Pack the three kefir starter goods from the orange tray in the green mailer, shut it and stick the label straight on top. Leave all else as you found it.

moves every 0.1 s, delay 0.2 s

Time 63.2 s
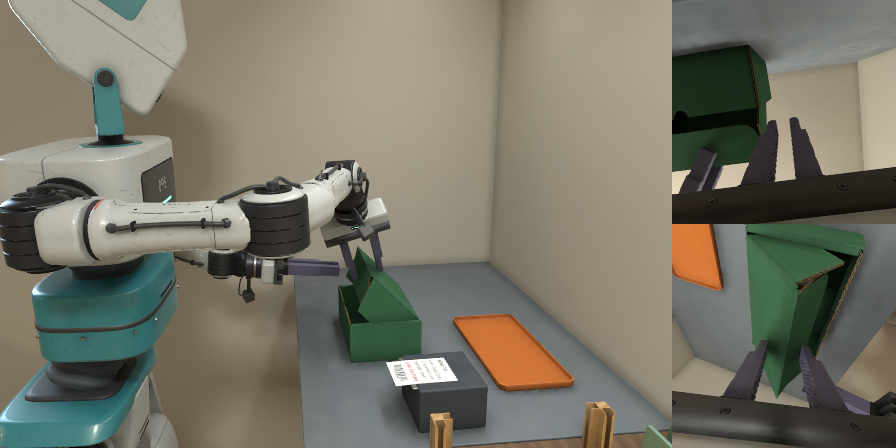C515 R514602532524582552406533492046e480545423 L500609562599511509491500600017e376598604

R493516499502499484500
R494515499502500485500
R496511500502500489500
R497507500501500494500
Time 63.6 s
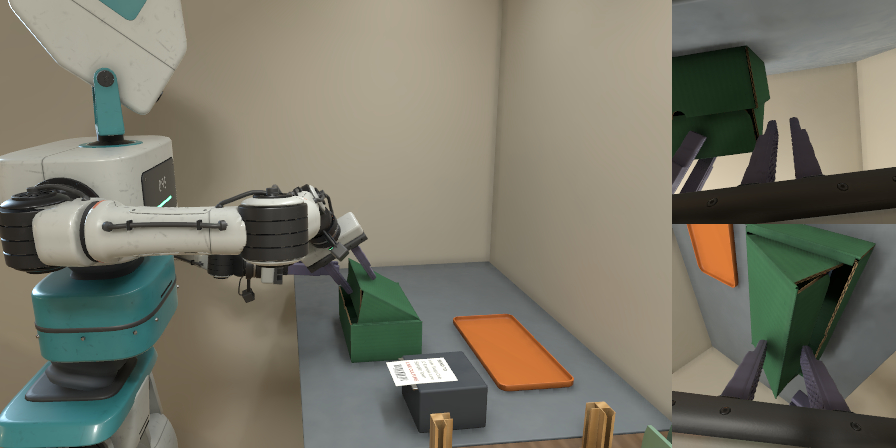C515 R510609531545571554418557493047e480549421 L500609562599511510490500600017e376598604

R498504500
hold
R499501500500499500500
hold
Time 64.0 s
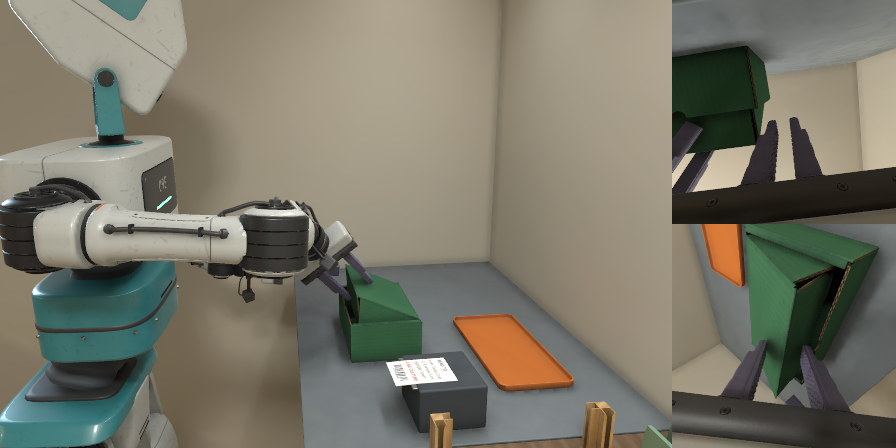C515 R510610531548569554420560493047e480551420 L500609562599511510490500600017e376598604

hold
R500501500499500500521
hold
hold
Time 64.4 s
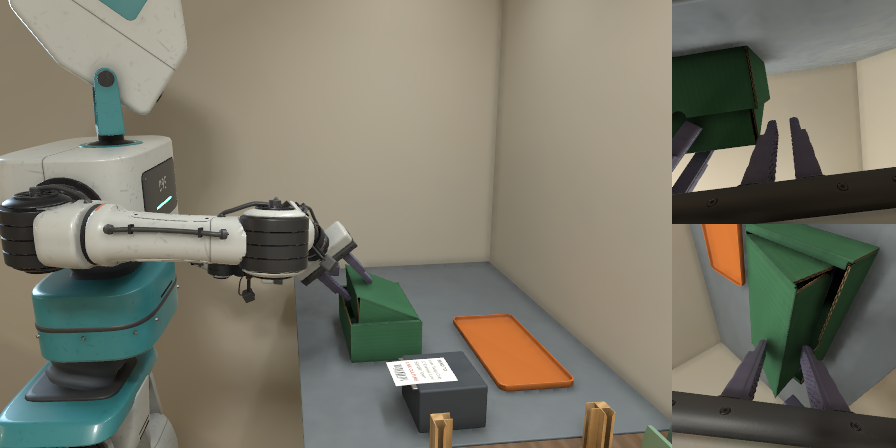C515 R510610531548569554421561493047e480551420 L500609562599511510490500600017e376598604

hold
hold
hold
L501500501
